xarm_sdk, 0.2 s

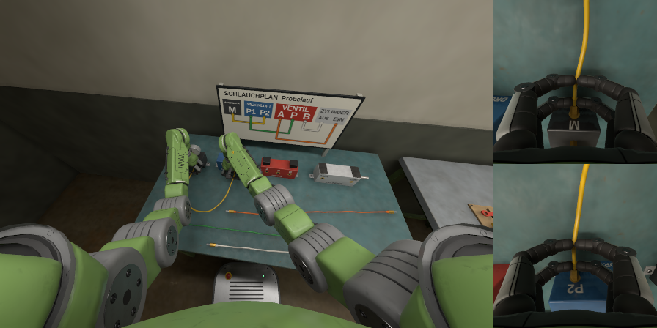R 563 67 38, 0 0 -100, 16 99 0, 0, tips 19 -9 130, 18 8 130, -18 9 130, -18 -10 130. L 596 285 36, 2 0 -100, 13 99 0, 0, tips 19 10 130, 18 -6 130, -18 -9 130, -18 10 130. Base. Head 0 54. Camera 108 2 777, 59 0 -81, 0 -100 0
right.set_servo_cartesian([563.3, 66.9, 37.5, -179.8, 0.0, 171.0])
right.set_gripper_position(1)
right.move_thumb(18.7, -8.6, 130.3)
right.move_index(18.4, 7.5, 130.3)
right.move_middle(-18.4, 8.9, 129.9)
right.move_ring(-18.4, -10.5, 129.9)
left.set_servo_cartesian([595.8, 285.1, 36.1, -179.9, 0.9, 172.5])
left.set_gripper_position(0)
left.move_thumb(18.6, 9.6, 130.1)
left.move_index(18.4, -6.4, 130.1)
left.move_middle(-18.4, -9.5, 129.6)
left.move_ring(-18.4, 9.8, 129.6)
base.move(0.0, 0.0, 0.0)
head.move(0.0, 54.0)

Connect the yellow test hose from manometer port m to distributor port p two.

right.set_servo_cartesian([563.5, 67.0, 37.5, -179.8, 0.1, 171.0])
right.set_gripper_position(197)
right.move_thumb(18.7, -24.4, 130.8)
right.move_index(18.4, 24.3, 130.2)
right.move_middle(-18.4, 24.0, 130.3)
right.move_ring(-18.4, -24.0, 130.3)
left.set_servo_cartesian([595.7, 284.5, 35.7, -179.9, 0.9, 172.4])
left.set_gripper_position(194)
left.move_thumb(18.6, 24.2, 131.3)
left.move_index(18.4, -24.1, 130.4)
left.move_middle(-18.4, -23.6, 130.4)
left.move_ring(-18.4, 24.0, 130.5)
head.move(-0.1, 53.9)
